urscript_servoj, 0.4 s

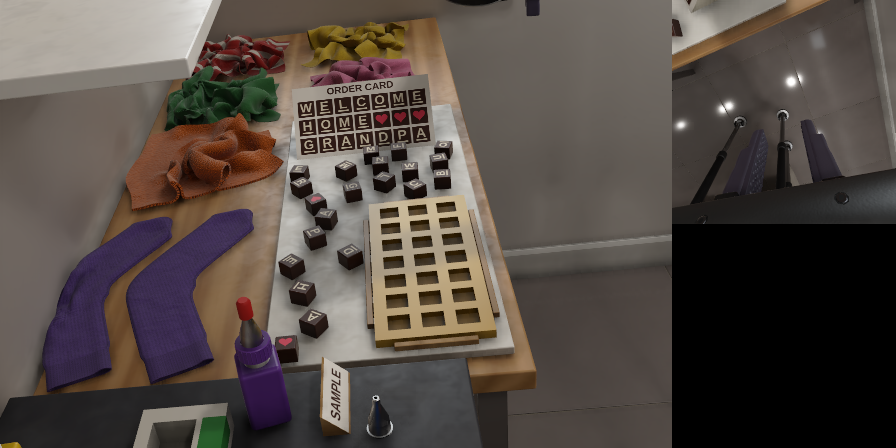R joints -25 94 78 129 79 96 71, 517 -234 205, 0 -1 -100, 7 -100 1, 34. Torso joints 687. Camera 485 1137 671, 25 -81 -54, -97 -22 -12
servoj([-0.4389, 1.6481, 1.3631, 2.2587, 1.3776, 1.6737, 1.2345])
rq_move(176)
set_torso([0.687])

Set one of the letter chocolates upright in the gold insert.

servoj([-0.7481, 1.5618, 1.4502, 2.2282, 1.5044, 1.6713, 1.5494])
set_torso([0.684])
